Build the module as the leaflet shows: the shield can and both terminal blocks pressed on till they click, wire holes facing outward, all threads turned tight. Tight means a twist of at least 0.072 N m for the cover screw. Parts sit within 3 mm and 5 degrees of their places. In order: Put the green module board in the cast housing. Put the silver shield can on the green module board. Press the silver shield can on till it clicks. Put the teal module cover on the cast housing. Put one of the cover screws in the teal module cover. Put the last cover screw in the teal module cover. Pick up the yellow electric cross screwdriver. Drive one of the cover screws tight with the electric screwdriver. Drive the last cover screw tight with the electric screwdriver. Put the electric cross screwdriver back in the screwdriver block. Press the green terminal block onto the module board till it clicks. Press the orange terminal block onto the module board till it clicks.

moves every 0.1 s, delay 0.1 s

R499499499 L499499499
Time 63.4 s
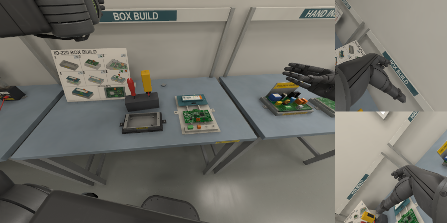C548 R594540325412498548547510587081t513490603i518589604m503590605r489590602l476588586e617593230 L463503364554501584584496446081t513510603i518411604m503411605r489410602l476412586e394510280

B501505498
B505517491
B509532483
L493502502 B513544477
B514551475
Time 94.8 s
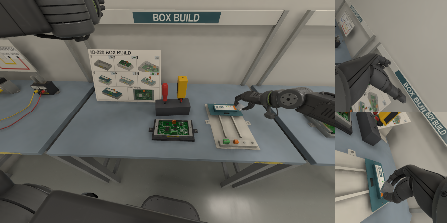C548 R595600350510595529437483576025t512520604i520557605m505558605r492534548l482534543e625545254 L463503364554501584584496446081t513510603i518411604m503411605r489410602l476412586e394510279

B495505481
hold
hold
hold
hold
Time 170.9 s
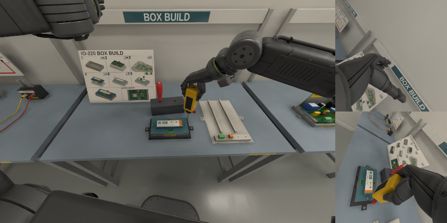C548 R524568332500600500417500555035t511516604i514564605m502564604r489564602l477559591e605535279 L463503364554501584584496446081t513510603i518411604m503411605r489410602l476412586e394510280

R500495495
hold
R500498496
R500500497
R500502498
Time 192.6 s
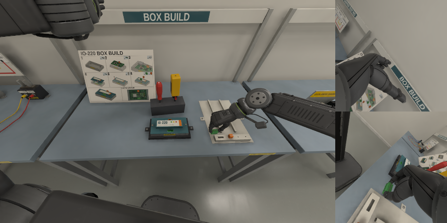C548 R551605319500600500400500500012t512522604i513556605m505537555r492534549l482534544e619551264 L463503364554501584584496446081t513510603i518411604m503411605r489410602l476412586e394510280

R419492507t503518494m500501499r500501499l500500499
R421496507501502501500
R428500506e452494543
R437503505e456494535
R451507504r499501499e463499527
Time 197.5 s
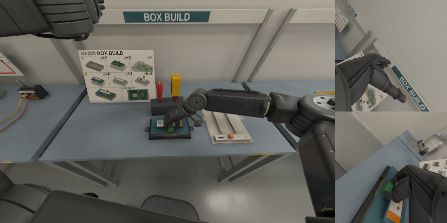C548 R506611325500600500400500501013t513521604i512556606m505538553r491536547l482535543e593552292 L463503363554501584584496446081t513510603i518411604m503411605r489410602l476412586e394510280

Rt500498500i500501500
Rt500498500i500502500
Rt500493500i500507500m500499503r500499503l500499503
Rt500495500m500500505
Ri500504500m500500505r500499506l501499505
Rm500500505r500499504
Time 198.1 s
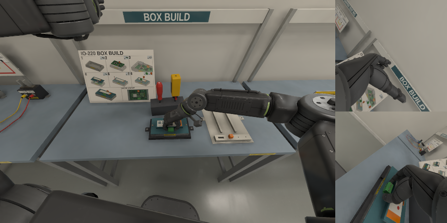C548 R506611325500600500400500501022t513516604i512563606m505537555r491535549l481534545e592552292 L463503363554501584584496446081t513510603i518411604m503411605r489410602l476412586e394510279

R500494499i500499500m500500504r500500503l500500503e499494500
R500484499m500499504r500500502
R507475498502500501500l500500501
R519471497505500502500
R538472495512500504500r500500501l501500501
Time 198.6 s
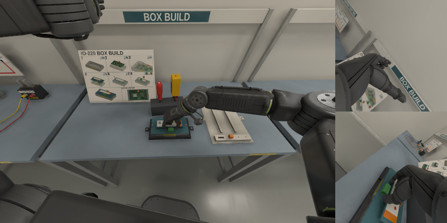C548 R506607325500600501400500501023t512515604i512564606m505536562r491534554l481534549e593549291 L463503363554501584584496446081t513510603i518411604m503411605r489410602l476412586e394510279

R557477493520500506500e557493453
R571482491524500505500e564498439
R578488490524499503500r500499501l500499501e562504430
R580493491518500499500e550506432
R581498493508500495500e538505439
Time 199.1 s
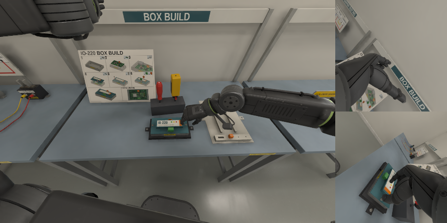C548 R527598323494596526400493500023t512515604i512564606m505536562r491534555l482533550e613547272 L463503363554501584584496446081t513510603i518411604m503411605r489410602l476412586e394510279

R580502495495500492500
R579505497483500492500
R574508498477500495500
R566511498476500498500
R554513498480499500500
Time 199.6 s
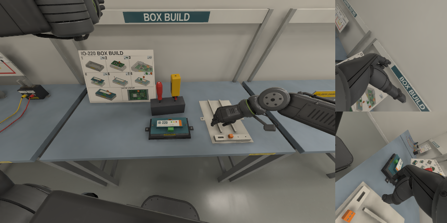C548 R560599321501598521400501500023t513515604i512564606m505536562r491533556l482532551e624549254 L463503364554501584584496446081t513510603i518411604m503411605r489410602l476412586e394510280

R541514498485499500500
R526513498491500500500
R514508499495500500500
R505504499
hold
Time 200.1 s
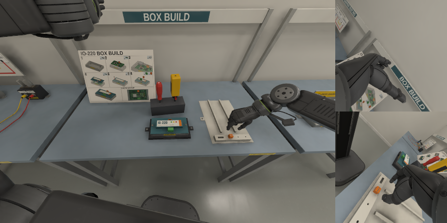C548 R576604319500600501400500500023t513515604i512564606m505536562r491533556l482532551e624552253 L463503363554501584584496446081t513510603i518411604m503411605r489410602l476412586e394510280

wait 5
R499499499
hold
hold
R499511494t500502500i500498500e502501499
R499522490t500510499i501489498m500500499r500500499l501500499e502502497
R500526490t500502500i500497500m500501500e501504497
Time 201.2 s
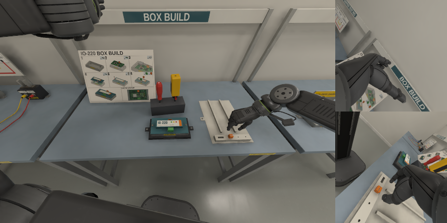C548 R576605319500600500400500500023t513515604i512563606m505536562r491533556l482532551e624552253 L463503363554501584584496446081t513510603i518411604m503411605r489410602l476412586e394510280

R500523494t501506499i501493499e500505500
R500516497t500499501i500503501m500500501e499506502
R499511499i500502500r500500501
hold
Rt500499500
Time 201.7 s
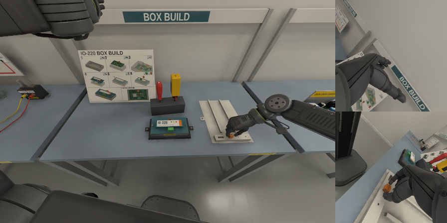C548 R576614317500600500400500500015t513520605i513559605m505537562r491533555l482532550e624553252 L463503364554501584584496446081t513510603i518411604m503411605r489410602l476412586e394510280

hold
hold
Rt500506500i500496500
hold
Ri500496500
Rt500505500i500496500
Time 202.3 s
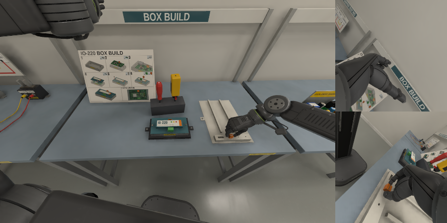C548 R576614317500600500400500500010t513524605i513557605m505536563r492533556l482532550e624554253 L463503363554501584584496446081t513510603i518411604m503411605r489410602l476412586e394510280

Rt500505500i500496500
Rt500505500i500496500
hold
Rt501506498i501494498m500500499r500500499
Rt501513495i502487495m500500497r500500498l500500498
Rt502518492i503483493r500500497
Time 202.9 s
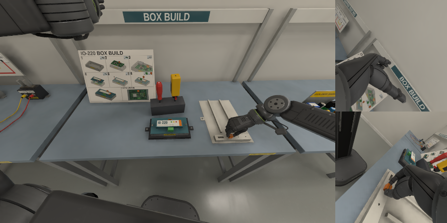C548 R576614317500600500400500500005t513528605i513553606m505536562r492533556l482532550e624554253 L463503364554501584584496446081t513510603i518411604m503411605r489410602l476412586e394510280

R500498499t502517493m500500497l501500498
R500495499m500500497r500500498l501500498
R500491499i502484494r500500498
R499488499m500500497r500500498l500500498
R492485502
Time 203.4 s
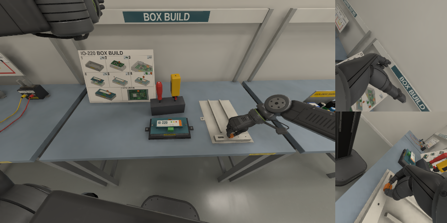C548 R576613317500600500400500500003t513529604i514552605m505537558r492533552l483533547e624553252 L463503363554501584584496446081t513510603i518411604m503411605r489410602l476412586e394510280

R479482506m500500497r500500498l500500498
R461480512500501500500
R444481517e483492535
R431483521500502500500m500501498r500501498l500501499e475491546
R424486523e469490550
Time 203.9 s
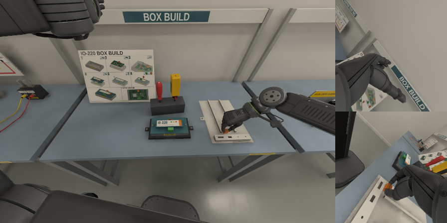C548 R566607321500600500400500500003t513529604i514552605m506537554r492533550l482533544e622551258 L463503364554501584584496446081t513510603i518411604m503411605r489410602l476412586e394510280

R421489524501502500500e463491552
R420492524501502501500e456491553
R420494524501502501500
R421497524501502501500
R425500523501502501500
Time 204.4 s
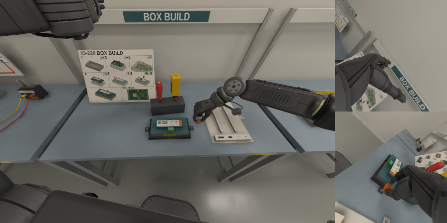C548 R535602331501600500400501503004t513529604i514552605m506538553r492534548l482534544e607547279 L463502363554501584584496446081t513510603i518411604m503411605r489410602l476412586e394510279

R433503520e448502536
R445506516501502500500e454502528
R458508513e463503520
R472508508e474505513
Re487504506
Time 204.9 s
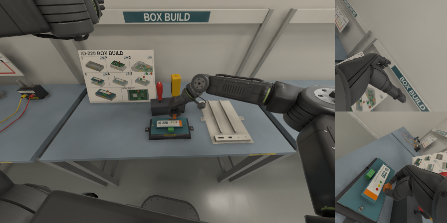C548 R509604340501600500400501505004t513529604i514552605m506538553r492534548l482534544e588548294 L463503363554501584584496446081t513510603i518411604m503411605r489410602l476412586e394510279

R495502501
hold
hold
hold
hold
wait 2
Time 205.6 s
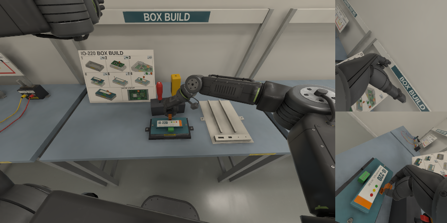C548 R506605341501600500400501505004t513529604i514552605m506538553r492534548l482534544e585549296 L463503363554501584584496446081t513510603i518411604m503411605r489410602l476412586e394510279

R502500499
hold
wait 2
R501504499500499500500
R501509499500498501500
R501510499
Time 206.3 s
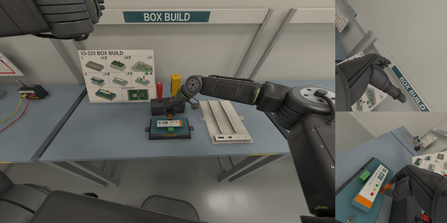C548 R506606341501600500400500505004t513529604i514552605m506538553r492534548l482534544e585549296 L463503363554501584584496446081t513510603i518411604m503411605r489410602l476412586e394510279

R501508499
R501506499
R501505498
hold
hold
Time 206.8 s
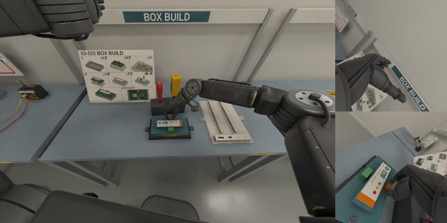C548 R506610341500600500400500504004t513529604i514552605m506538553r492534548l482534544e585552296 L463503363554501584584496446081t513510603i518411604m503411605r489410602l476412586e394510279

hold
hold
R501501499t503525489i504475489r500501499l500501500
R501503499t505532483i506469483
R501505499t505533482i506468482l500501499
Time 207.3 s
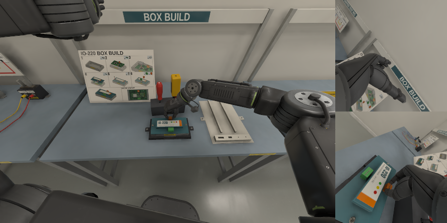C548 R506610341500600500400500504003t513529604i514552605m506538553r492534548l482534544e585552296 L463503363554501584584496446081t513510603i518411604m503411605r489410602l476412586e394510279

R501507499r499501499
R501507499
R501509499
R500511499
R500512499
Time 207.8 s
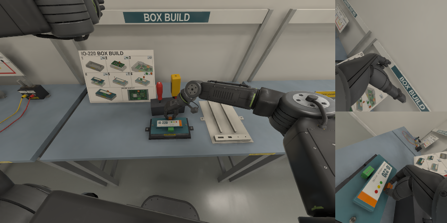C548 R506611342499600501400499504002t513530604i513552605m506538553r491535547l482535543e585553296 L463503363554501584584496446081t513510603i518411604m503411605r489410602l476412586e394510280

hold
hold
R501507499
R501503499
R501500499499500499500
R501499498e499495501
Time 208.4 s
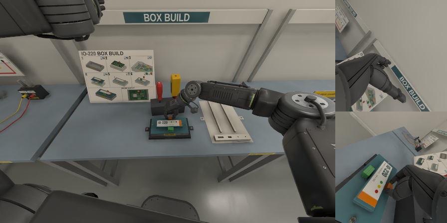C548 R506611342499600501400499504002t513530604i513552605m506538553r491535547l482535543e585554296 L463503364554501584584496446081t513510603i518411604m503411605r489410602l476412586e394510280

R501499498
hold
hold
hold
Rt503526488i505475488
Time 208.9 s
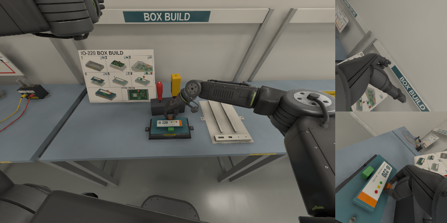C548 R506611341500600500400500504003t513529604i513552605m506538553r491535547l482535543e585552296 L463503363554501584584496446081t513510603i518411604m503411605r489410602l476412586e395510279

Rt501509497i501491497
Rt500499500i500501500
Rt500499500i500501500
Rt500498500i500501500
Rt500498500i500501500
Rt500493500i500505500m500500501r500500501l500500501
R500499499t500493500i500506500m500499505r501498503
Rr500499505l500499503
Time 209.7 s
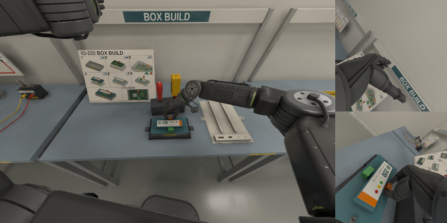C548 R506611341500600500400500504009t513525604i513556605m506538553r491535547l482535543e585552296 L463503363554501584584496446081t513510603i518411604m503411605r489410602l476412586e394510279

Ri500501500m500500505r500499503l501497504
R501497499i500498500m500500505r500500502l501499505
R501489499i500498500r500501503
R503479497501500501500m500500502
R513473491505502503500m500500502r500500503l500500502
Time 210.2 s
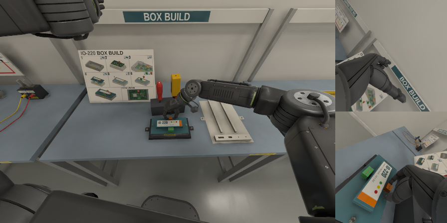C548 R506610341500600500400500504015t512520604i513559605m506536561r492534552l482533548e585551296 L463503363554501584584496446081t513510603i518411604m503411605r489410602l476412586e394510279

R527473483510505505500
R547474478520509509500e567482456
R562476478529512512500e576484440
R570478489537514511500
R569482503539515509500r500500501
